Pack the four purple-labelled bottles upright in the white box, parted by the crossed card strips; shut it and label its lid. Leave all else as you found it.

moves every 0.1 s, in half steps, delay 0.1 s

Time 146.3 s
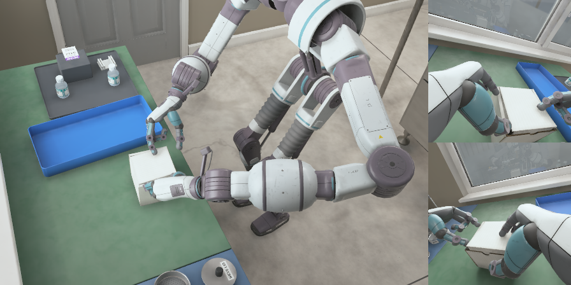C547 R470778500522570432406496465040t521518653i524602655m508554593e495801644 L469779465472567569591495542041t522484654i521400654m509446592e622725437

Ri496487499 Li500505500
Lt498494499
Ri496485498
Li501504499
Ri496484498 Lt498493499
Ri496483498
Ri496482498 Lt497493499
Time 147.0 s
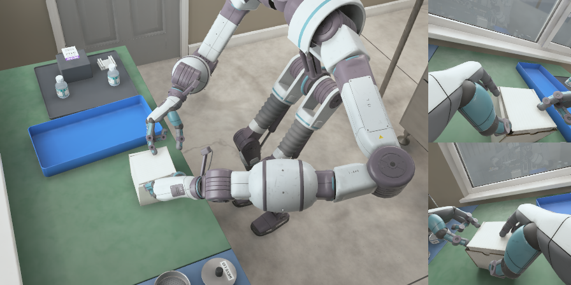C547 R470778499522570432407495465040t521518653i523602655m508554593e495801644 L469779465472567569591495542039t522484653i521404654m509446592e622725437

Li500501500
R503524499i497481497 Lt497492499
R503518499i497480497 L498504499i500501501
R504514499i498481497 L497502497t497492499i500499501
R503510497i498485498 L497500497i500498500
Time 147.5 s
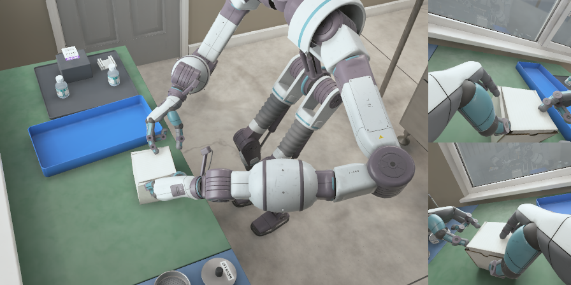C547 R470778500523570432407496464036t521518653i521595654m508554593e495801644 L470779465473567569591495541037t521483653i521404655m509446592e622725437

R503508497 L497498495
Ri497493499 L498494493
Ri496497500 L501492490t501493500
Ri495501500 L504492489t502498500
